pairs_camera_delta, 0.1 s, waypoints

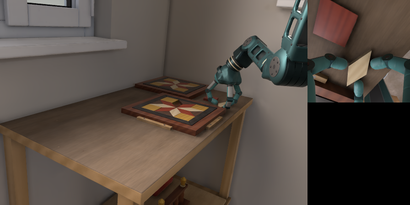R 265 15 1027, -8 95 31, 85 23 -48, 48, tips 0 -32 136, 28 16 136, -28 16 136. Base. Camera 308, 8 -95 -30

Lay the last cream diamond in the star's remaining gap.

position x=+0 y=+3 z=+1 rotation rx=-0.2 ry=+0.3 rz=+0.0 grip=-1 thumb thumb_x=+0 thumb_y=+0 thumb_z=+0 index index_x=+0 index_y=+0 index_z=+0 middle middle_x=+0 middle_y=+0 middle_z=+0 | base forward=+0 left=+0 turn_left=+0.0
